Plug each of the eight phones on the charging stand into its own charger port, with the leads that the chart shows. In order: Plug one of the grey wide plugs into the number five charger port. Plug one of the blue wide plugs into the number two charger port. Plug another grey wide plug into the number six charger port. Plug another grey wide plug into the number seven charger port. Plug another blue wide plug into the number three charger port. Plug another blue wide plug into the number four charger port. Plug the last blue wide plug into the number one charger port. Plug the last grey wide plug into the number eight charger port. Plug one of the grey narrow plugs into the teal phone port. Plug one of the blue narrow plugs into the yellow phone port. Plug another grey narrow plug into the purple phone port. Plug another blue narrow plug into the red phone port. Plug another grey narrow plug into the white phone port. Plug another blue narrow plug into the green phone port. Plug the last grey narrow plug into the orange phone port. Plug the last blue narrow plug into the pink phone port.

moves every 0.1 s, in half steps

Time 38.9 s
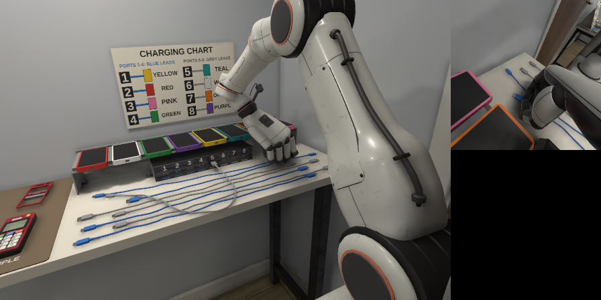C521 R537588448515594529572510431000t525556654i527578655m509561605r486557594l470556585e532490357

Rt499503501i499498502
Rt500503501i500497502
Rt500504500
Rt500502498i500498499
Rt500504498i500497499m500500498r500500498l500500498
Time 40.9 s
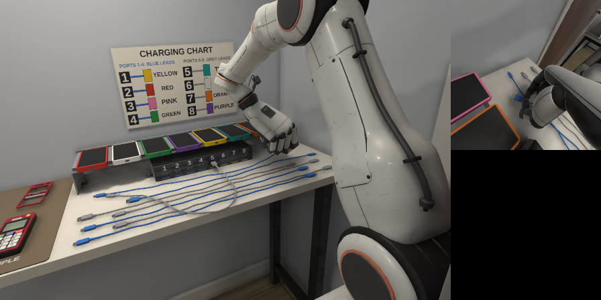C521 R536580446509595530581510442000t525558655i526576656m509563589r486561580l469559573e533485349

R496488481500464502500t502513493i503489494
R494488480498464502500t502514492i503488493
R490488479498464502500i502487492m500500501
R491488477498464502500t501515492i500486492r500500501l501500501
R489488477498464502500t502515491i501486491m500499502
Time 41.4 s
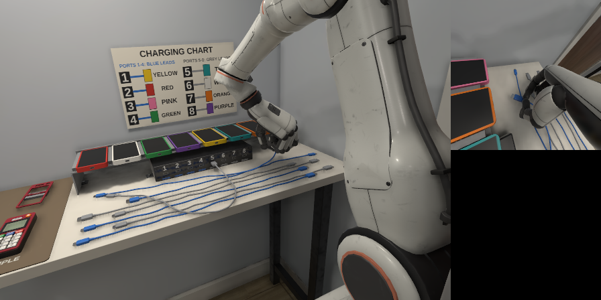C521 R533578441498596529595511470000t524558655i528576657m509564589r486561580l469559572e537479335

R485488474496464501500t504516491i503485491
R479488473496464501500m500500501
R474488470498464502500
R463490463498464502500t505517490i500483489
R447492453498466502500
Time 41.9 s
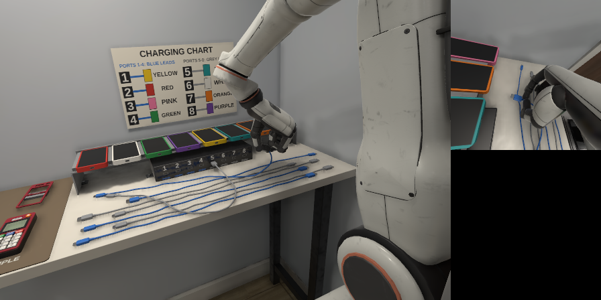C521 R525575432487596523599512508000t522559654i528576657m509564591r486561581l469559573e542475322

R434496448498474500500t505518490i502482489m500500499r499500499
R420500445498482500500t506517491i504484490m500500498l500500499
R414504444498488502500t506518490i504483489
R412506443498490502500t506519489i504482488r500501499
R410506443498490502500
